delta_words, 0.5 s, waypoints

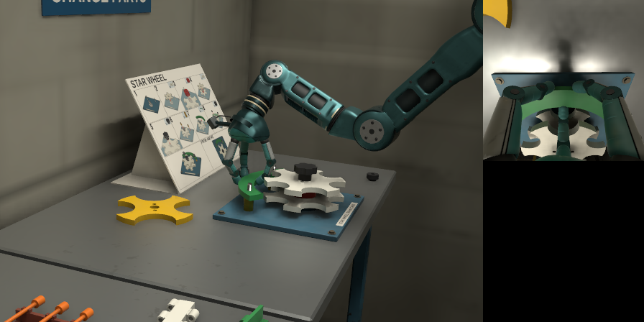R 33 426 1427, 0 100 0, 78 0 62, 39, tips 0 -26 151, 22 13 151, -27 16 151. Base. Camera 485, 1 26 97, 100 -5 0

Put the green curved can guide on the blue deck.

R down 1 open 5t500497500i501501500m498502500 B500500500
